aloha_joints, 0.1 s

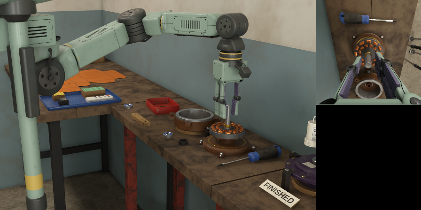R joints 1 109 88 89 71 92 21, 599 -399 917, 0 0 -100, -93 36 0, 36. Torso joints 603. Base. Camera -400 -1068 1282, 69 66 -28, 69 -72 0
[0.014, 1.902, 1.543, 1.546, 1.238, 1.606, 0.370, 0.30, 0.603, 0.000, 0.000, 0.000]

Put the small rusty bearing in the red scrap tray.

[-0.044, 1.928, 1.506, 1.564, 1.212, 1.634, 0.397, 0.38, 0.603, 0.000, 0.000, 0.000]
